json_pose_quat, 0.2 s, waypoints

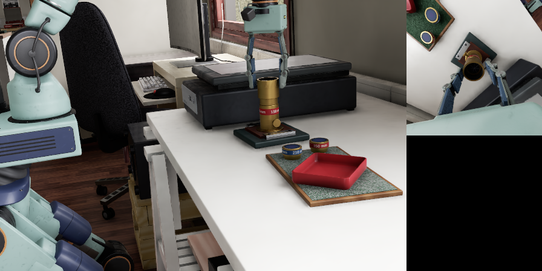R 581 -32 895, -1 1 -100, -77 63 1, 64. Base. Camera 39 -1205 1110, 28 92 -26, 95 -31 -7
{"arm": {"position": [0.581, -0.032, 0.895], "rotation": [0.003, 0.429, -0.903, -0.004], "gripper": 0.064}, "base": [0.000, 0.000, 0.000]}

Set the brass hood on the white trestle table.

{"arm": {"rotation": [0.004, 0.239, -0.971, -0.001]}}
